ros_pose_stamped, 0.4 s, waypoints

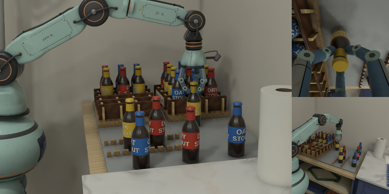R 661 -85 154, 0 0 -100, -51 -86 0, 22, tips 0 -19 147, 16 9 147, -17 10 147. Base. Camera 226 -1505 511, 17 95 -25, 98 -18 -3
pose: {position: {x: 0.6606, y: -0.0847, z: 0.1537}, orientation: {x: -0.964, y: 0.265, z: -0.002, w: 0.002}}
gripper: {position: 0.0219}
thumb: {thumb_x: 0.0000, thumb_y: -0.0188, thumb_z: 0.1468}
index: {index_x: 0.0163, index_y: 0.0090, index_z: 0.1468}
middle: {middle_x: -0.0168, middle_y: 0.0096, middle_z: 0.1466}
base: {forward: 0.0000, left: 0.0000, turn_left: 0.000}

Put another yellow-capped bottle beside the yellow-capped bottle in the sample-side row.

pose: {position: {x: 0.6598, y: -0.0843, z: 0.1719}, orientation: {x: -0.964, y: 0.265, z: -0.002, w: 0.001}}
gripper: {position: 0.0225}
thumb: {thumb_x: 0.0000, thumb_y: 0.0128, thumb_z: 0.1257}
index: {index_x: -0.0209, index_y: -0.0121, index_z: 0.1138}
middle: {middle_x: 0.0189, middle_y: -0.0107, middle_z: 0.1148}
base: {forward: 0.0000, left: -0.0003, turn_left: 0.000}
